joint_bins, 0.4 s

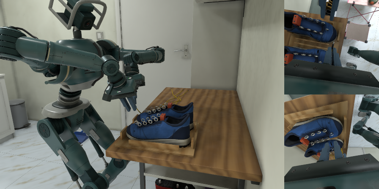R joints -50 119 44 121 -65 47 125, 414 -188 151, 15 45 -88, -97 -10 -22, 15. L joints 88 18 -88 116 -109 68 14, 371 -85 140, 22 -44 -87, -98 -9 -20, 4. Torso joints 308. Base. Camera 795 -931 435, -39 88 -27, 92 40 -3

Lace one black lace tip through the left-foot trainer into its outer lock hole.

127 144 118 133 123 107 141 36 124 111 126 95 129 121 112 0 128 128 128 128
